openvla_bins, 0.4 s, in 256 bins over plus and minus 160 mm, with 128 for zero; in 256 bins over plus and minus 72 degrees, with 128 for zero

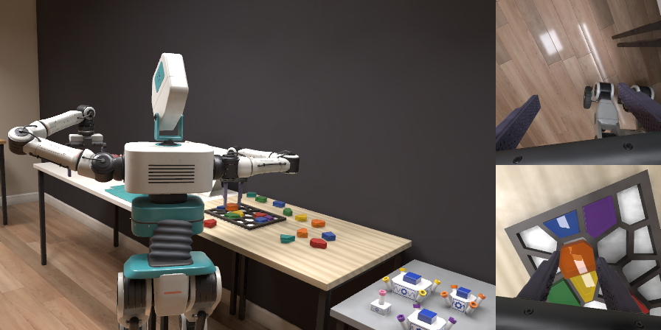R -77 193 2160, -6 98 19, 96 1 26, 59. L -694 33 1893, -5 98 19, 87 -5 50, 128. Base. Camera 656, 5 -98 -19

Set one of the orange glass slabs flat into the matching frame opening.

128 132 129 128 128 128 103 128 128 128 128 128 128 255 128 128 128
